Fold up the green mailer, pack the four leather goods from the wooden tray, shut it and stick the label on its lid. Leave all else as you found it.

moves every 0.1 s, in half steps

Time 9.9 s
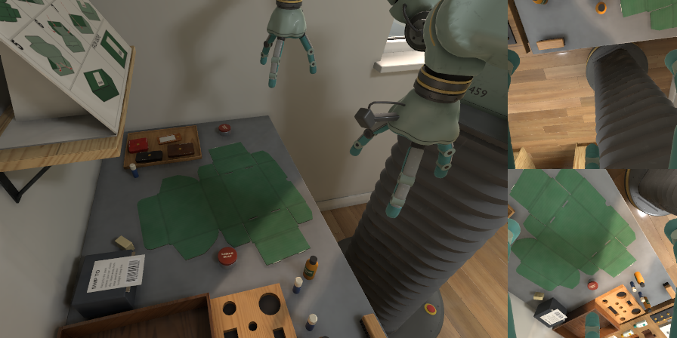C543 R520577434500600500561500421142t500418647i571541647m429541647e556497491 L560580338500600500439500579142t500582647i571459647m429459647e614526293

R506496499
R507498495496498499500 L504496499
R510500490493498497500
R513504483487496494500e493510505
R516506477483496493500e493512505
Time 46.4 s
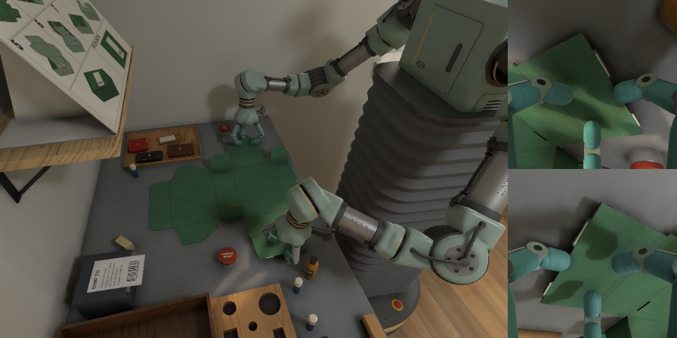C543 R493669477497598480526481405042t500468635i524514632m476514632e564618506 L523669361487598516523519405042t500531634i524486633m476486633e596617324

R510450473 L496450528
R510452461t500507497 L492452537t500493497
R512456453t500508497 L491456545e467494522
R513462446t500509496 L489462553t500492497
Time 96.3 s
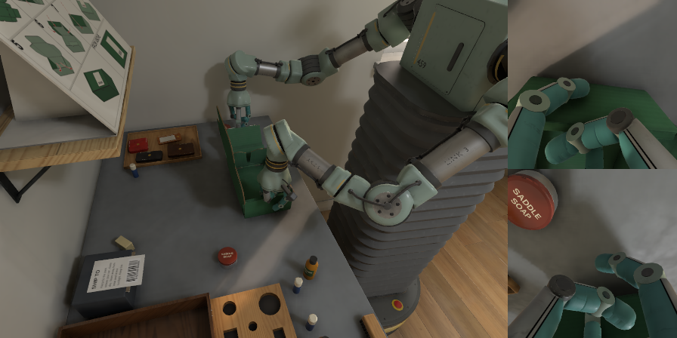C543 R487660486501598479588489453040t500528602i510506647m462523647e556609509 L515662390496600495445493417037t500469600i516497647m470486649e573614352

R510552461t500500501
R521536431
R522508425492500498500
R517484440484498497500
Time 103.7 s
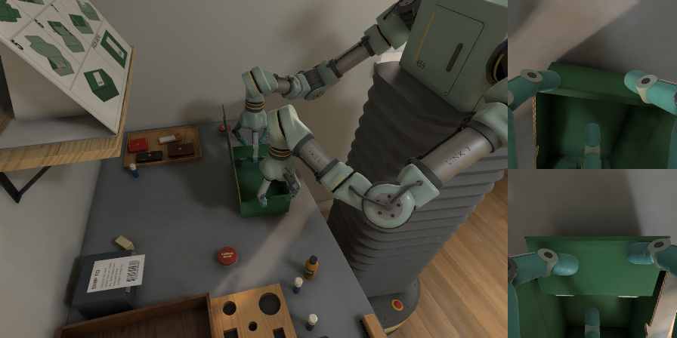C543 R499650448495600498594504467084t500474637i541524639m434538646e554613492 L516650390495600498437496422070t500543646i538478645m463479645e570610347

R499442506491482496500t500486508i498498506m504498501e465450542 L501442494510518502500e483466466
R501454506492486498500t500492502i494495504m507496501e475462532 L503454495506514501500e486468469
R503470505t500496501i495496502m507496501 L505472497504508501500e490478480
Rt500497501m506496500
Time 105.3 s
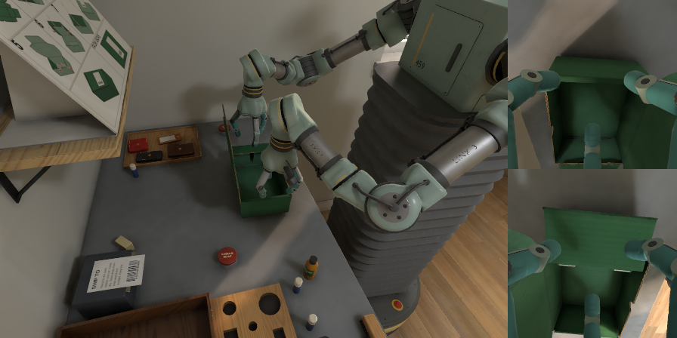C543 R499641449497600493597502476072t500457646i538522645m460523646e549605500 L516641389494600504431499428070t500543645i538478645m463479645e568604341

Lt500485502i492505503m508504501
Lt500489504
Lt500477496i492505503
Lt500469485i489506500
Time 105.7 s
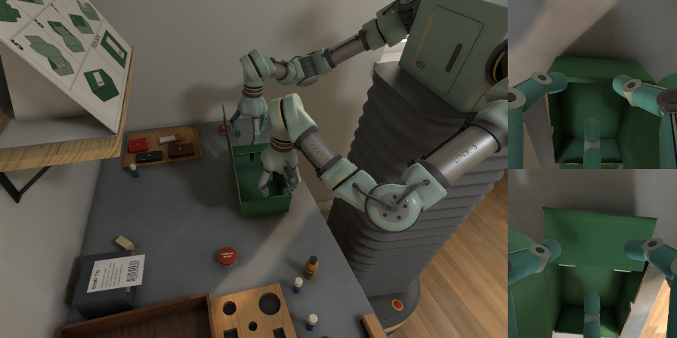C543 R499641449497600493597502476070t500457646i538522645m462521646e549605500 L516641389494600504431499428050t500529648i531482648m470482646e568604341

Lt500469483i488507499
Lt500476484i487507498
Lt500481486
Lt500483487i495503499
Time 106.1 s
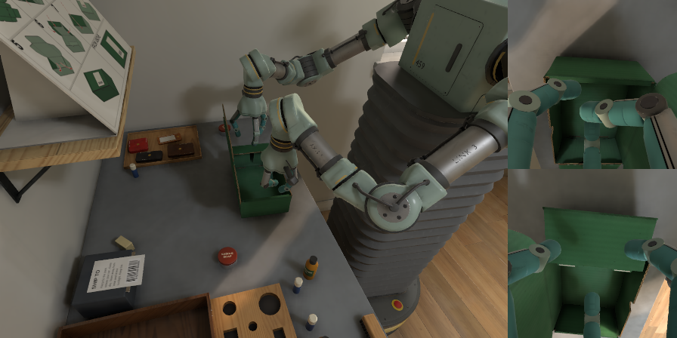C543 R499641449497600493597502476070t500457646i538522645m462521646e549605500 L516641389494600504431499428024t500496629i519489647m471483646e568604341

Lt500485488
Lt500486482
Lt500490485
hold
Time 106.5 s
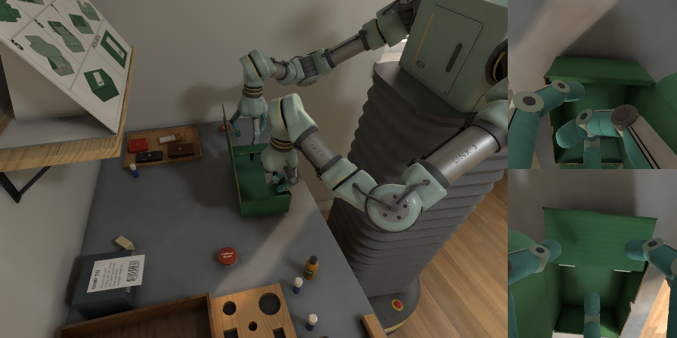C543 R499641449497600493597502476070t500457646i538522645m462521646e549605500 L516641389494600504431499428036t500474608i515491647m471483646e568604341

Lt500499493
Lt500500495
Rt500516501i491495503m499501501 Lt500500496
Rt500512503i492496503 Lt500500498
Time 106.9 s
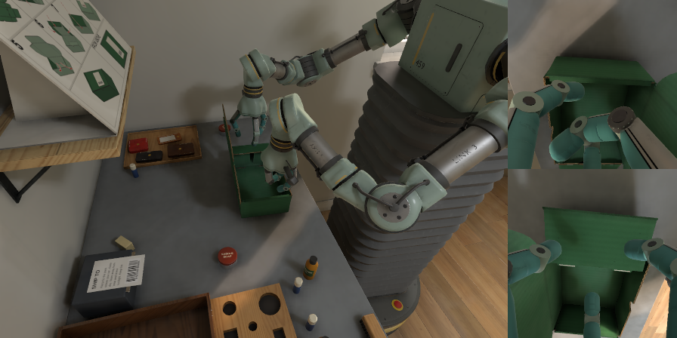C543 R499641449497600493597502476067t500461646i536521646m462522646e549605500 L516641389494600504431499428037t500473600i515491646m471483646e568604341

Rt500523496i492496503m499501501
Rt500530485i491495502
Rt500531483i490494501
Rt500524484i489493499 Lt500500501
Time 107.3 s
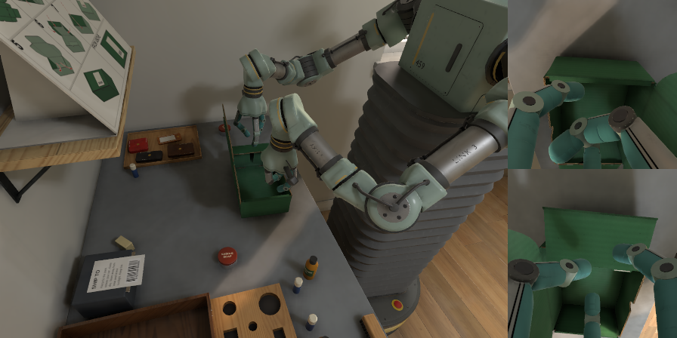C543 R499641449497600493597502476041t500490638i527516650m461522647e549605500 L516641389494600504431499428037t500473599i515491646m471483646e568604341

Rt500519487i487492498
Rt500517487i488493497 Lt500499502
Rt500515488 Lt500499502
Rt500514481
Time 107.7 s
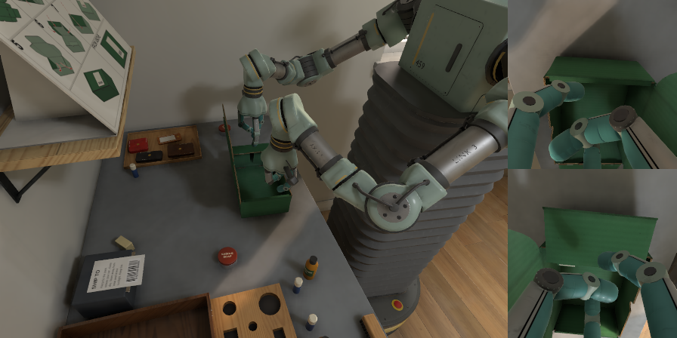C543 R499641449497600493597502476035t500517621i513507647m461522647e549605500 L516641389494600504431499428037t500472601i515491646m471483646e568604341

Rt500510485 Lt500500501
Rt500505490
Rt500501494
Rt500500495
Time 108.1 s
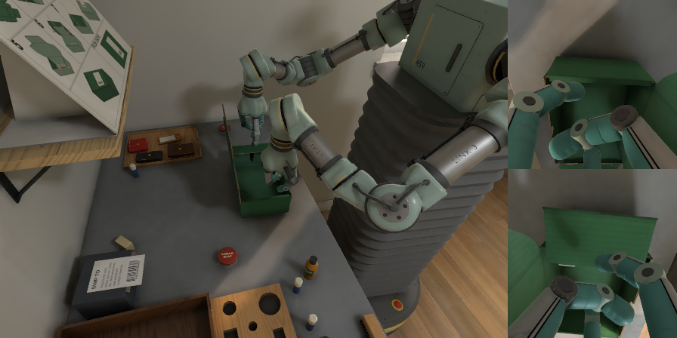C543 R499641449497600493597502476040t500528603i510506647m461522647e549605500 L516641389494600504431499428037t500472602i515491646m471483646e568604341

R504496511500504500500t500500496 L500506498498496500500
R503498527498512498500 L496526497496490499500
R501498545498520498500 L495544497494484499500
R499500553498524498500 L492554498492480498500
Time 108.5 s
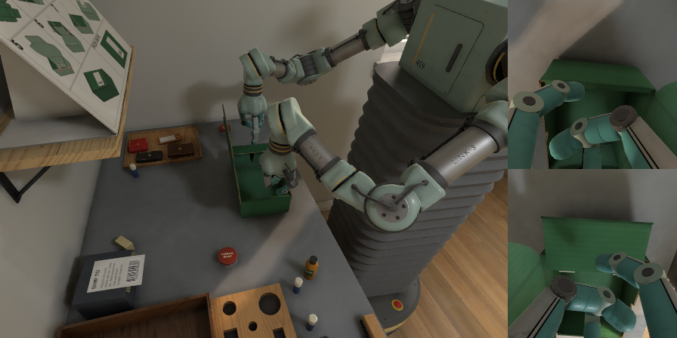C543 R499642452497600493596501471040t500528599i510506647m461522647e550605503 L515645388495600502434498425037t500472602i515491646m471483646e569606342

R498498557498524500500 L494554499492480498500
R499498555498524500500t500500501 L496556499494484499500
R499500555498524500500 L500552500496490501500e516530532
R497500554498522498500t500500502 L500544502496494501500
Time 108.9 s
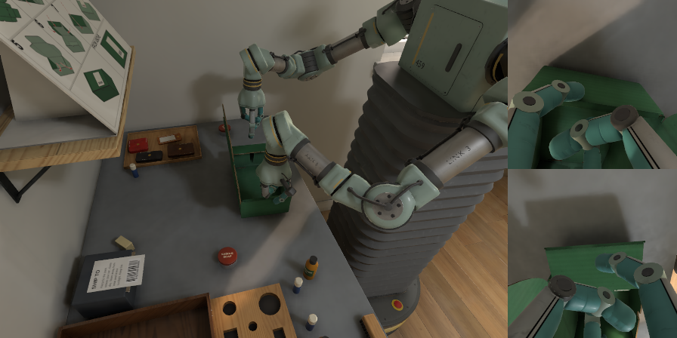C543 R498642462496600492590500457040t500528600i510506647m461522647e552604510 L514655388496600497442495419037t500472602i515491646m471483646e571610347

R495502552496520497500e516504522 L502534502
R495504554495516497500t500501502e515506517 L502526500496500499500
R494508548494514499500 L502520498496500499500
R493506542496512499500 L502516500
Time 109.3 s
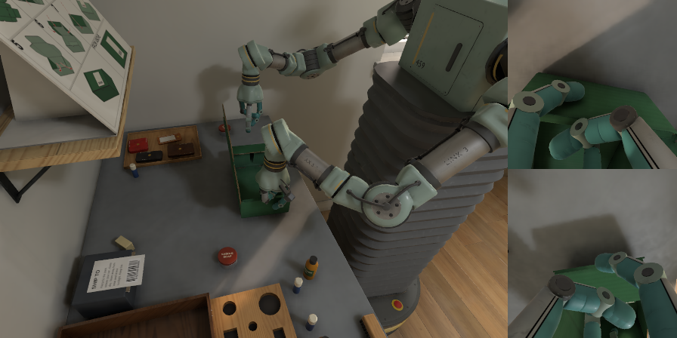C543 R497643472497599489585497448041t500529602i510506647m461522647e555605515 L514661389496600495443494418037t500472602i515491646m471483646e572613350

R496504530 L502514500
L504514501
L504514501t500501503
Lt500502507
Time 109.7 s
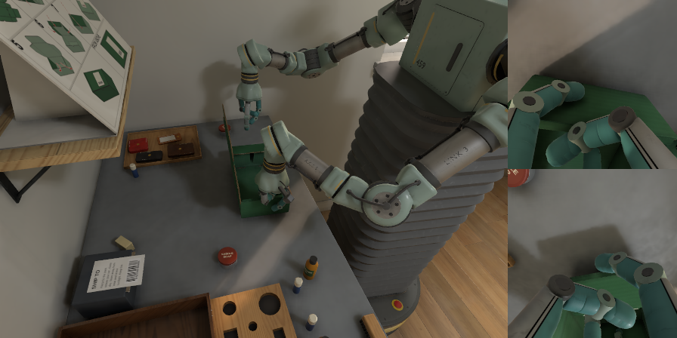C543 R496644476497599489583496445041t500529603i510506647m461522647e556605516 L513662388496600495443493418038t500471597i515491646m471483646e572613351

Lt500504513
Lt500506519
Lt500509521
Lt500511523
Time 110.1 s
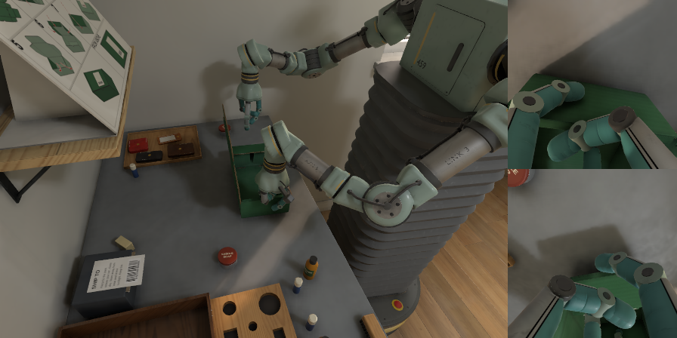C543 R496644475497599489583496445041t500529602i510506647m461522647e556605516 L513662389495600495443494418038t500471603i515491646m471483646e572613351

Lt500512520
Lt500512516
R496500497 Lt500511512
L503522496t500509509i499500500
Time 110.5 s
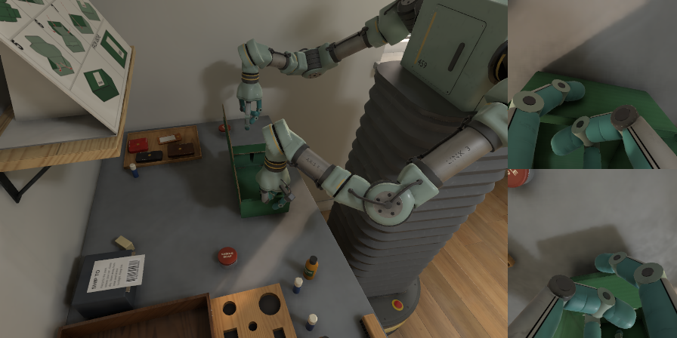C543 R496644476497599489583496445041t500529603i510506647m461522647e556605516 L514661389495600495442493418037t500472605i516492647m471483646e572613351

Lt500507508i498499500
Lt500505508
Lt500504510i497499500
Lt500503512
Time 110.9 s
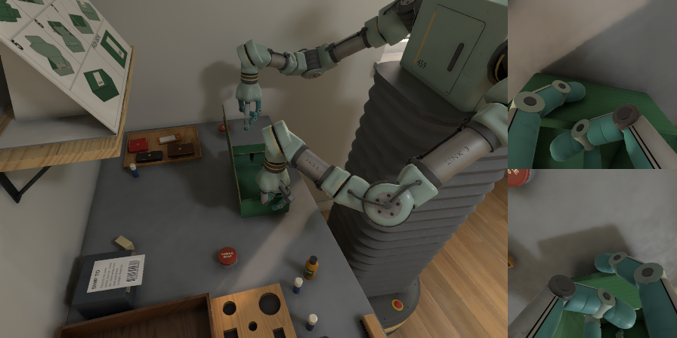C543 R496644475497599489583496445041t500529602i510506647m461522647e556605515 L513662389495600495442493418036t500473601i515491647m471483646e572613351

R502502500498500500500 Lt500502512i498499500
R502524500
R500552500496500499500 Lt500501502i501501499
R500572498488500498500 Lt500502503i503502499
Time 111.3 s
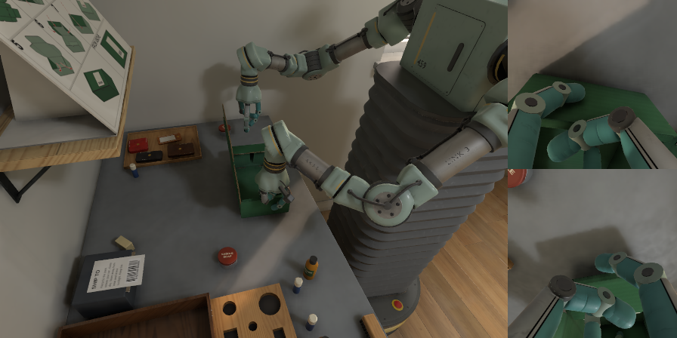C543 R496648475497599488583495445041t500529603i510506647m461522647e557607515 L513662389495600495443493418038t500470600i514491647m471483646e572613351

R500578500480500496500 Lt500504505
R502568500476500497500 Lt500505511i501500500
R502554498478500497500 Lt500507517
R502532498486500499500 Lt500509521
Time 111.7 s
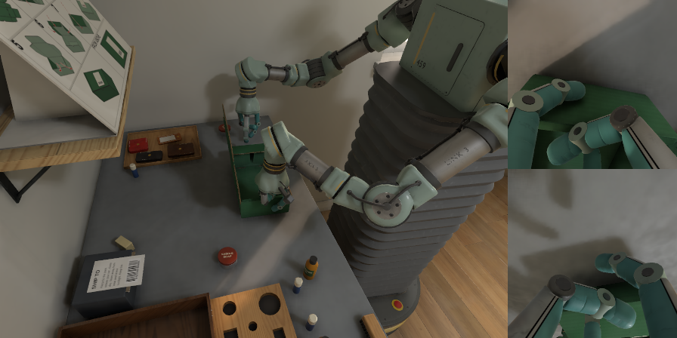C543 R496660475500597475583486446041t500529602i510506647m461522647e562613512 L513663389495600495443493418038t500471599i516492646m471483646e572613351

Re503510486 Lt500510521
R498492500502500500500 L500502498500500500500t500511522
hold
Lt500509515i499499500
